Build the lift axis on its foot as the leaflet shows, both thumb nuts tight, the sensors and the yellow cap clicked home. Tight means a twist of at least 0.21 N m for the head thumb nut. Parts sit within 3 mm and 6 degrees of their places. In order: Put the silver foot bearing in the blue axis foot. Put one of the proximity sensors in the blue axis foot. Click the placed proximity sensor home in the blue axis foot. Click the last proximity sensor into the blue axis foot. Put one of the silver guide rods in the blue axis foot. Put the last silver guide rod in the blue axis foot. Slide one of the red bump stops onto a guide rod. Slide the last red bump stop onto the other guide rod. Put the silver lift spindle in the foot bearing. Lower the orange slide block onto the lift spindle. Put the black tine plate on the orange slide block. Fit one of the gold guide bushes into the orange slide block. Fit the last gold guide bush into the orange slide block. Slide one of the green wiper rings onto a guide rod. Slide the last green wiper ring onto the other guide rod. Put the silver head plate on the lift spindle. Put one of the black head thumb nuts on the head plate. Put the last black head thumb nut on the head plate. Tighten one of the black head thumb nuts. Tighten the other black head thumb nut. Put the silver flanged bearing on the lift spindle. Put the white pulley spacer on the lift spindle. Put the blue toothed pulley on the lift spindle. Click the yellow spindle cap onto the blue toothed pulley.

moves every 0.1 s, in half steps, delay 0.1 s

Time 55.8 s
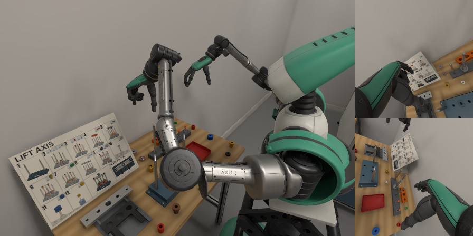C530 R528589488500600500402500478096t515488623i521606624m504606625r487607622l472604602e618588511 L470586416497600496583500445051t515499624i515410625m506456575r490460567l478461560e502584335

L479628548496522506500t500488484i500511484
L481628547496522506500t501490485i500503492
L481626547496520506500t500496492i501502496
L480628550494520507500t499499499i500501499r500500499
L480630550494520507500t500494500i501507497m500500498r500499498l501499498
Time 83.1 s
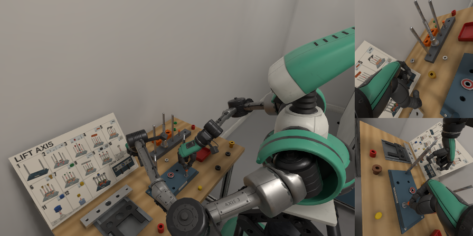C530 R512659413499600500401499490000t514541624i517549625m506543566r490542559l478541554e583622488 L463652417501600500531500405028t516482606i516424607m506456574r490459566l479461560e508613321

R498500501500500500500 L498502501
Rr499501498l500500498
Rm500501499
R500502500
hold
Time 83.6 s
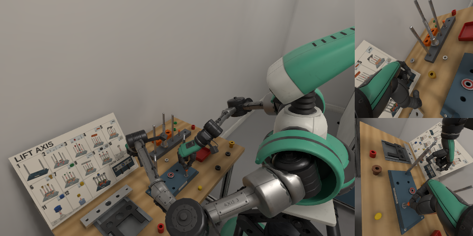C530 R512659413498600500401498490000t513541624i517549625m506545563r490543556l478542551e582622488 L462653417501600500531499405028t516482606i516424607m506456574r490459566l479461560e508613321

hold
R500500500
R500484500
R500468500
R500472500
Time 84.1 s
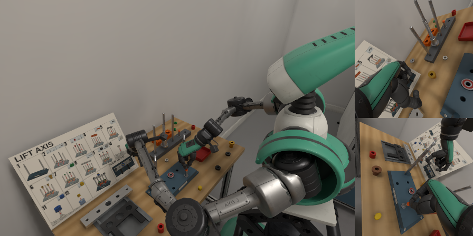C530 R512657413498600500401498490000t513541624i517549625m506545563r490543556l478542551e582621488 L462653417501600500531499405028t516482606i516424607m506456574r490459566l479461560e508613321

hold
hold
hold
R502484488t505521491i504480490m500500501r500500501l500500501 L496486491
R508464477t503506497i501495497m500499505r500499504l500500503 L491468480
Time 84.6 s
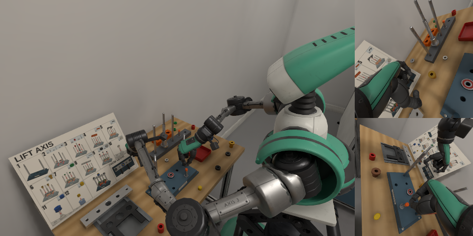C530 R512655413499600500401499490000t513541624i517549625m506545563r490543556l478542551e582620489 L462652417501600500530499405028t516482606i516424607m506456574r490459566l479461560e508613321

R520440476t502489500i499514501m500500507r500498509l501498507 L483446464
R535426490499500498500t501483501i498522502m500498508r500499506l501498504 L479432455
R546426526i498518501m500499507l500499503 L479430455
R551438565i499510500m500499504r500500502l500500502e547470554 L482438462
R548460599t500497500e582474572 L486454471500502500500
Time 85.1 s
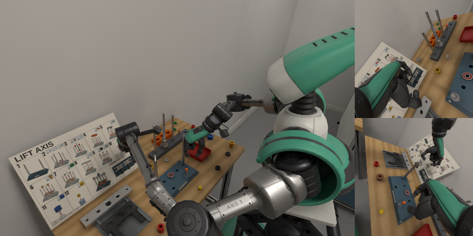C530 R520638414499600500401499490015t515526625i515569626m506543573r490541563l478540557e580616489 L457637407501600500531500405028t516482606i516424607m506456574r490459566l479461560e508608316

R540480620e610480575 L492468482
R529500631500500496500r500499501l501500501e624482567 L496486491
R519512633e626480551
R506518632
R496526630r500500501l500499501
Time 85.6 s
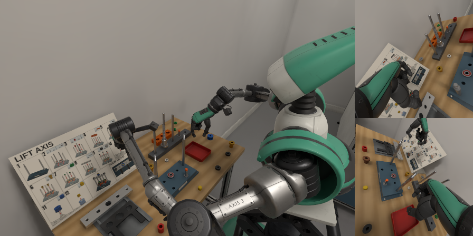C530 R528636446500600500401500490018t515524624i515570626m506543574r490540566l479540559e608610506 L455632403500600500530500405028t516482606i516424607m506456574r490459566l479461560e508605314

R484532626 L500500500
R471536623
R456542616
R445546606
R434546586502500499500
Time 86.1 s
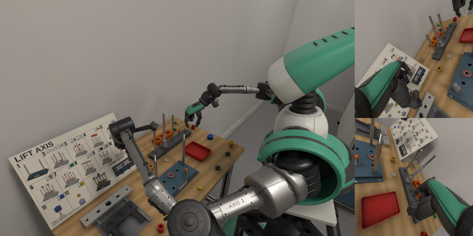C530 R520645479500600499401500490018t515524624i515570626m506543574r490540566l478539560e625607509 L455632403500600500530500405028t516482606i516424607m506456574r490459566l479461560e508605315

R430542566502500499500
R437532542e448514489
R450524521
R473522507
R491524499
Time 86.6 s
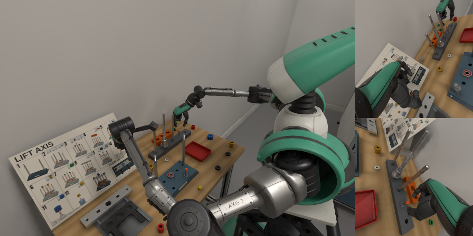C530 R505654492501600500401501490018t515524624i515570626m506543574r490540566l478539560e613612507 L455632403500600500530500405028t516482606i516424607m506456574r490459566l479461560e507605315

R499516498
hold
R499500498
hold
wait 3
R501512502t500505500i499494500
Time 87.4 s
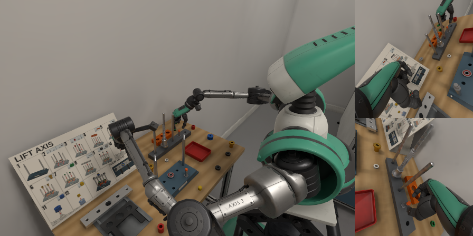C530 R504657492500600500401500490018t515524624i515570626m506543574r490540566l478539560e612613506 L455632403500600500530500405028t516482606i516424607m506456574r490459566l479461560e507605315

R499528503
R499534503t500505500i500494500
R500530500t500505500i501493500
R502518499t500504500i501494500
Rt500504500i501493500
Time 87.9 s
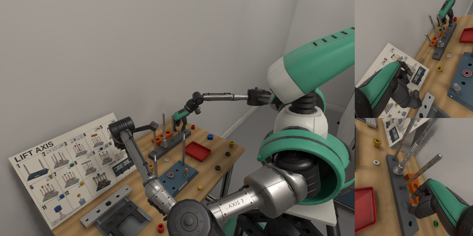C530 R504664493500600500401500490008t515530624i515563626m506543574r490540566l478539560e612615505 L455632403500600500530500405028t516482606i516424607m506456574r490459566l479461560e507605315

Rt500505500i501494500
Rt500505500i501493500
Rt500503499i500495498
R500500500t501508497i501490496m500500499r500500498l501501498
Rt501513495i502485494m500500497r500500497
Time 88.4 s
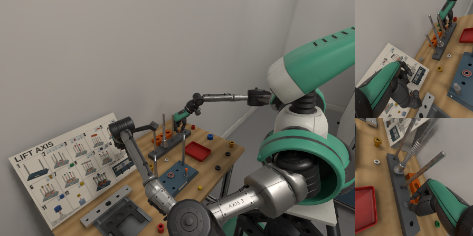C530 R504664493500600500401500490002t515533625i516557627m506543574r490540566l478539560e612616505 L455632403500600500530500405028t516482606i516424607m506456574r490459566l479461560e507605315

Rt502515495i503485494l501501497
Rt502515495i503485494m500500497r500500497
Rm500500497r500500497l501500498
Rm500500497r500500497l500500498
hold
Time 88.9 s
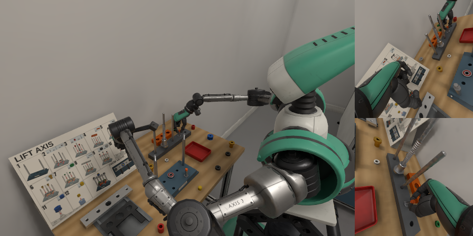C530 R504665493500600500401500490000t515534624i517556626m506543570r490540562l479540556e612616505 L455632403500600500530500405028t516482606i516424607m506456574r490459566l479461560e507605315

R500488500m500500497r500500497l500500498
R500470500
R503458497m500500497r500501497l500501498
R510460492
R527468476m500501498r500501498l500501498
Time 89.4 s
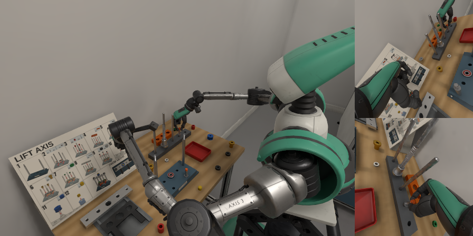C530 R504660492500600500401500490000t515534624i517556626m506544566r490540559l479540553e612614506 L455632403500600500530500405028t516482606i516424607m506456574r490459566l479461560e507605315

R552474452
R568476426
R574476402m500501499r500502499l500501499e543482510
R571480385
R562484379
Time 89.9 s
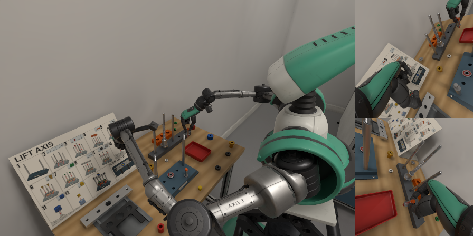C530 R518652477500600500401500490001t515534624i517556626m506545564r490542556l478541551e622611508 L455632403500600500530500405028t516482606i516424607m506456574r490459566l479461560e507605315

R548488371
R535492366
R518496362
R502498360498500501500e393544458
R483500362e377540441
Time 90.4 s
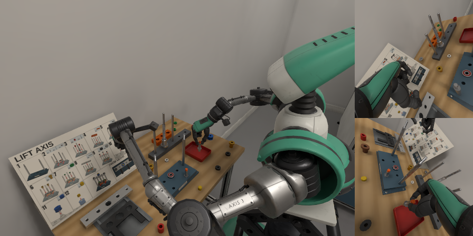C530 R530650442500600500401500490001t515534624i517556626m506545563r490543556l478542551e613617505 L455632403500600500530500405028t516482606i516424607m506456574r490459566l479461560e507605315

R464504368e372534424
R444506376e378526410
R426506386e391514405
R412506405t503515495e409502408
R406506427e429494419
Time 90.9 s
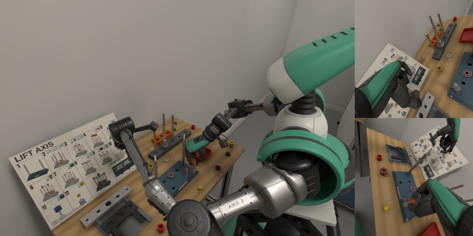C530 R518651408501600500401501490001t515534624i517556626m506545563r490543556l478542551e580624485 L455632403500600500530500405028t516482606i516424607m506456574r490459566l479461560e507605315

R414502451e449490437
R433502474e469490457
R457508490
R480520500
R494524502
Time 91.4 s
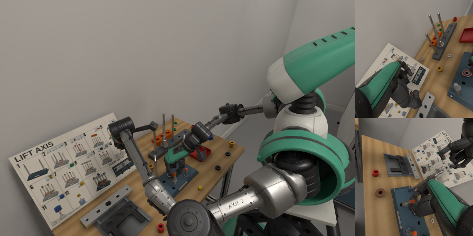C530 R498652396501600500401501490001t516534624i517556626m506545563r490543556l478542551e568622469 L455632403500600500530500405028t516482606i516424607m506456574r490459566l479461560e507605315

hold
R501502502
hold
hold
hold
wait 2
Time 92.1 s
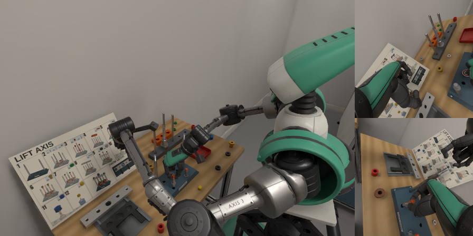C530 R498656396500600500401500490001t516534624i517556626m506545563r490543556l478542551e569624469 L455632403500600500530500405028t516482606i516424607m506456574r490459566l479461560e507605315

R502502499506500500500
R502508499512500502500
R502516499510500502500
R502522499506500500500
R500520500
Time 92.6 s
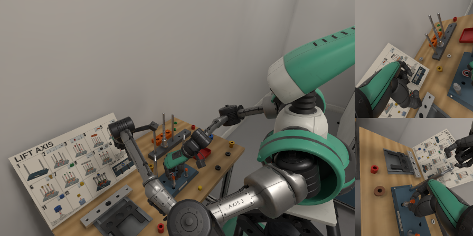C530 R498658396500600506401500490001t516534624i517556626m506545563r490543556l478542551e568623468 L455632403500600500530500405028t516482606i516424607m506456574r490459566l479461560e507605315

R500514500
hold
hold
hold
R502502499t503522492i503479491
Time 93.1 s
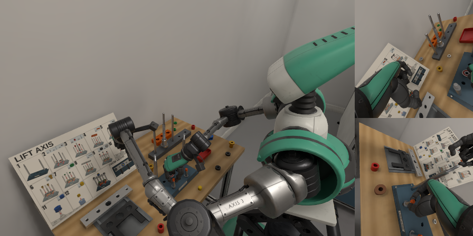C530 R498661396500600506401501490001t516534624i517556626m506545563r490543556l478542551e568624468 L455632403500600500530500405028t516482606i516424607m506456574r490459566l479461560e507605315

R502506499t504525490i504475489
R500508500t503526489
R501510502i505475488
R501510502t502525490
R500508500
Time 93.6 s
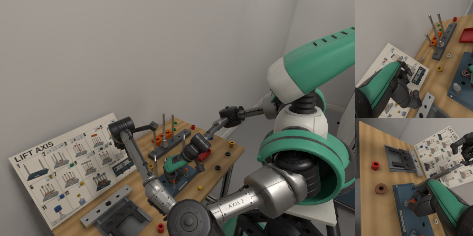C530 R498663396500600506401501490000t517535624i516556626m506545563r490543556l478542551e568625468 L455632403500600500530500405028t516482606i516424607m506456574r490459566l479461560e507605315

R500508500
R502510499
R502514499
R502516499
R501520502t501525490i505475488
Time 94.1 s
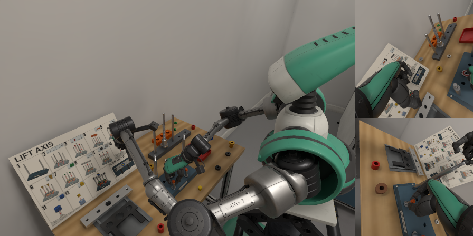C530 R498664396499600506401500490000t517535624i516555626m506545563r490543556l478542551e569626468 L456631403500600500530500405028t516482606i516424607m506456574r490459566l479461560e507605315

R501524502
R501526502
R498500501500500500500
R500498500
hold
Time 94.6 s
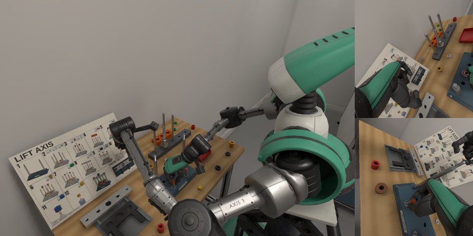C530 R498664396499600506401500490001t517535624i516555626m506545563r490543556l478542551e569626468 L456632403500600500530500405028t516482606i516424607m506456574r490459566l479461560e508605315

hold
hold
hold
R501500497501500497500t501520492i504479491 L491500484
R502496499t500508497i501492497 L484500468
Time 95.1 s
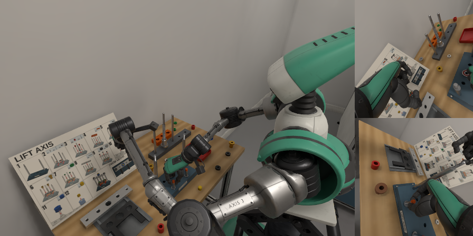C530 R498664396499600506401500490001t516535624i516555626m506545563r490543556l478542551e569626468 L455632403500600500530500405028t516482606i516424607m506456574r490459566l479461560e507605315

R502480499t500499500i500501500 L477500451
R502462499t500499500 L475500445
R502450499t500498500i500501499 L478500453
R504450505t500498500i500501500 L484500468
R511444521t500494500i499508500m500498503r500499504l501498503 L491500484
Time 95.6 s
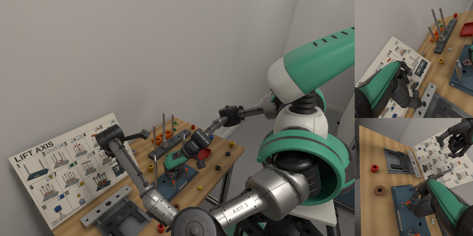C530 R498656396500600507401500490003t516533624i516557625m506545563r490543556l478542551e568624468 L449632391500600500530500405028t516482606i516424607m506456574r490459566l479461560e509605310

R522432541498500501500t499490500i499512500m500500504l500499503
R532416560497500499500t499493500m500499507r500497504l501498506e516470554
R538402575497500499500m500500504r500499505l500499504e522462562
R535400587497500499500r500499505l500500503
R530406596m500500502r500500504l500500502
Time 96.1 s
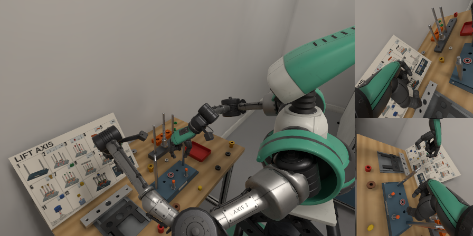C530 R506635411499600505401499490017t515524624i515569625m506544570r490540562l478540557e571617478 L448632390500600500530500405028t516482606i516424607m506456574r490459566l479461560e510605309

R520420609498500496500
R510434622m500500502
R494458630497502497500m500500502r500500501l500500501
R479478635m500500502
R467498633497500499500m500500502
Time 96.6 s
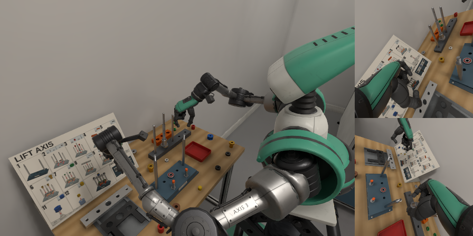C530 R508618442500600502400500490018t515524624i515570625m506544572r490540566l478540559e584611494 L448632390500600500530500405028t516482606i516424607m506456574r490459566l479461560e510605309

R459508630
R456512623499500498500l501499501
R458512611
R467510588500500500500
R476510562
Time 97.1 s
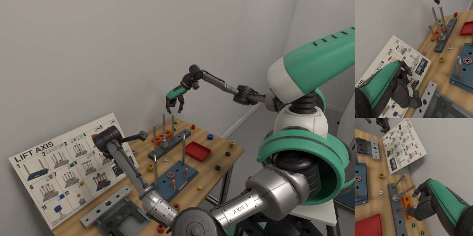C530 R497620474501600501401502490018t515524624i515570625m507544574r490540566l479539560e592610500 L448632390500600500530500405028t516482606i516424607m506456574r490459566l479461560e510605309

R486516534
R496520510e509502505
R501516502
hold
hold
